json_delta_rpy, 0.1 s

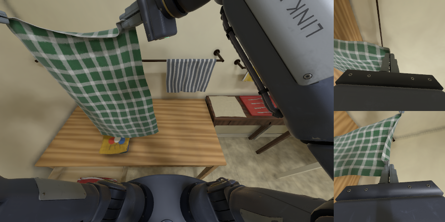R 384 97 1540, 52 78 -36, 31 22 92, 2. L 381 391 1549, 87 -24 -42, 41 -11 91, 2. Base. Head 0 49. Camera 49 1 1598, 66 0 -75, 0 -100 0

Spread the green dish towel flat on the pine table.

{"right": {"position": {"x": 12.0, "y": -2.4, "z": -4.4}, "rotation": {"roll": 1.9, "pitch": -0.8, "yaw": 1.0}, "grip": 0.00}, "left": {"position": {"x": 12.8, "y": 0.2, "z": -2.4}, "grip": 0.00}}
